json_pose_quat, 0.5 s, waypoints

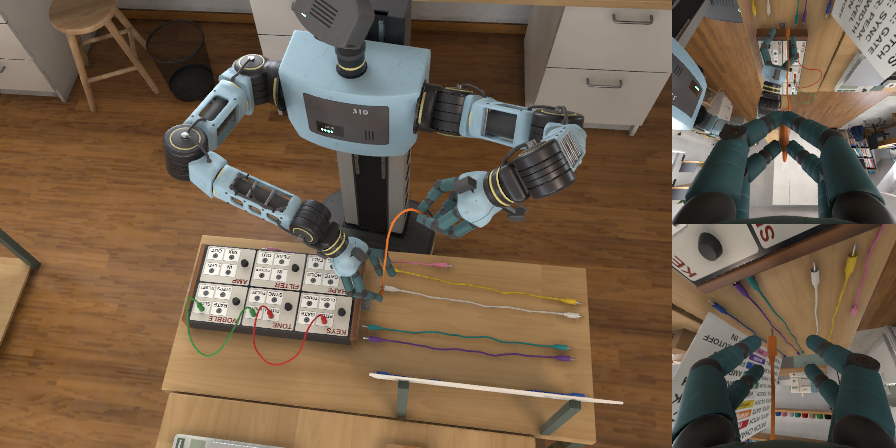R 451 152 142, 14 65 -75, -98 22 0, 46, tips 19 -31 131, 19 31 131, -19 31 132, -19 -31 131. L 447 249 466, 8 -66 -74, 99 13 0, 0, tips 18 4 131, 19 -6 132, -19 -9 131, -19 9 131. Base. Camera 965 296 1383, -45 -19 -87, -26 96 -8
{"right": {"position": [0.451, 0.152, 0.142], "rotation": [0.277, -0.585, 0.729, 0.224], "gripper": 0.046, "thumb": [0.019, -0.031, 0.131], "index": [0.019, 0.031, 0.131], "middle": [-0.019, 0.031, 0.132], "ring": [-0.019, -0.031, 0.131]}, "left": {"position": [0.447, 0.249, 0.466], "rotation": [0.269, 0.617, 0.700, -0.238], "gripper": 0.000, "thumb": [0.018, 0.004, 0.131], "index": [0.019, -0.006, 0.132], "middle": [-0.019, -0.009, 0.131], "ring": [-0.019, 0.009, 0.131]}, "base": [0.000, 0.000, 0.000]}

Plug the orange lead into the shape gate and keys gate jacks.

{"right": {"thumb": [0.018, -0.032, 0.131], "index": [0.019, 0.031, 0.132], "ring": [-0.019, -0.032, 0.131]}, "left": {"position": [0.446, 0.249, 0.466], "thumb": [0.018, -0.005, 0.127], "index": [0.019, 0.009, 0.124], "middle": [-0.019, 0.004, 0.125], "ring": [-0.019, -0.004, 0.125]}}
